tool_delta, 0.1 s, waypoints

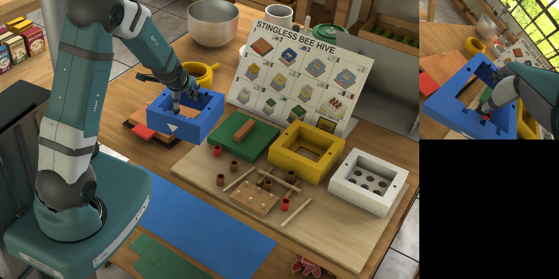R -43 883 1155, 1 100 2, 44 -2 90, 86, tips 13 0 126, 21 104 125, 4 99 128. Base. Camera 1053, 2 66 75, 100 -4 0

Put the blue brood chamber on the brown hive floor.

R499500499500500501510t505456478i500502499m498538484 B482500501
